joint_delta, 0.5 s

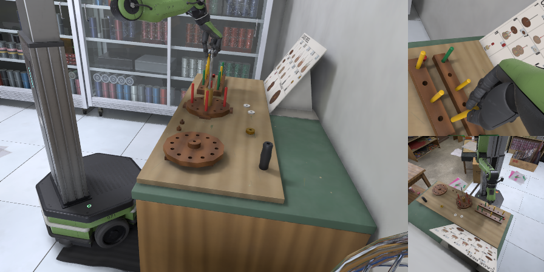R joints 7 11 95 -74 12, 494 -251 904, -16 -5 -99, 96 -22 -14, 1, tips 15 40 124, 24 55 125, 7 57 125, -10 42 56. Torso joints 872. Base. Camera -275 -1229 1169, 55 69 -48, 80 -59 7

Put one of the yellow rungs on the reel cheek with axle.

R482605593391698499t501508497i499497499m500496498r500500500 B500500500
